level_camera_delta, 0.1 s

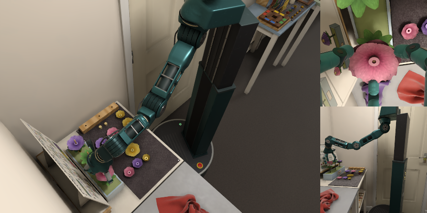R -192 1051 400, 0 100 -1, 100 0 9, 68, tips 0 -42 152, 37 21 152, -37 21 152. Base. Camera 1249, 4 81 58, 100 -5 0

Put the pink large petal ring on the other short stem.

R500519500500500500485t500506498i492495498m509495498
